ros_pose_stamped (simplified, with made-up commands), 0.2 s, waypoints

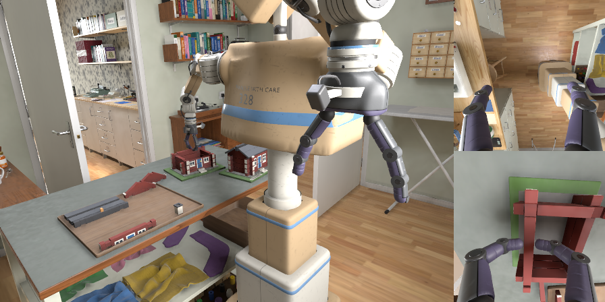R -170 -700 89, 3 -1 -100, 15 99 0, 17, tips 0 -18 129, 0 16 130. L 408 391 398, 0 0 -100, 0 -100 0, 126, tips 0 75 146, 0 -74 147. Base. Camera 809 569 575, -67 -68 -30, -70 71 -5
right_pose: {position: {x: -0.1705, y: -0.6999, z: 0.0887}, orientation: {x: 0.073, y: 0.997, z: -0.003, w: 0.014}}
right_gripper: {position: 0.0173}
right_thumb: {thumb_x: 0.0000, thumb_y: -0.0177, thumb_z: 0.1292}
right_index: {index_x: 0.0000, index_y: 0.0162, index_z: 0.1302}
left_pose: {position: {x: 0.4079, y: 0.3909, z: 0.3982}, orientation: {x: -1.000, y: 0.000, z: 0.002, w: 0.001}}
left_gripper: {position: 0.1261}
left_thumb: {thumb_x: 0.0000, thumb_y: 0.0745, thumb_z: 0.1460}
left_index: {index_x: 0.0000, index_y: -0.0741, index_z: 0.1465}
base: {forward: 0.0000, left: 0.0000, turn_left: 0.000}

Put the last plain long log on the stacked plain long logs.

right_pose: {position: {x: -0.1704, y: -0.7000, z: 0.0887}, orientation: {x: 0.073, y: 0.997, z: -0.003, w: 0.014}}
right_gripper: {position: 0.0198}
right_thumb: {thumb_x: 0.0000, thumb_y: -0.0182, thumb_z: 0.1301}
right_index: {index_x: 0.0000, index_y: 0.0182, index_z: 0.1302}
left_pose: {position: {x: 0.4079, y: 0.3909, z: 0.3983}, orientation: {x: -1.000, y: 0.000, z: 0.002, w: 0.001}}
base: {forward: -0.0001, left: 0.0000, turn_left: 0.000}
